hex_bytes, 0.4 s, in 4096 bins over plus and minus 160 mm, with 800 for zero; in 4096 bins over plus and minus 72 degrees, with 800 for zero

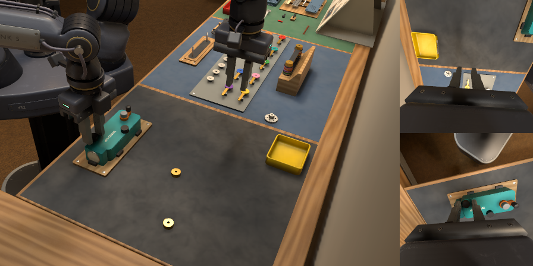R -186 587 664, 0 100 0, 53 0 85, 26. L 115 505 766, 0 100 0, -91 0 42, 23. Base. Camera 643, 4 65 76, 100 -7 0

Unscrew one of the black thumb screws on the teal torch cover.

7FB8077FA80980AD66C3F800800800800800800CAF800800800
